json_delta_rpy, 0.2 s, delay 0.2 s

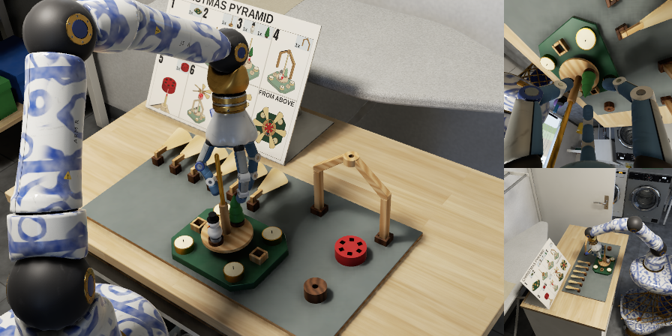R 473 -34 125, -28 -11 -95, 32 -95 2, 51, tips 0 -34 147, 29 17 147, -29 17 146. Base. Camera -375 -594 959, 67 41 -61, 47 -88 -8

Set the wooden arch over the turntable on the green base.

{"arm": {"position": {"x": 16.1, "y": -22.5, "z": 22.3}, "rotation": {"roll": 0.4, "pitch": -1.9, "yaw": -7.5}, "grip": 0.38}}
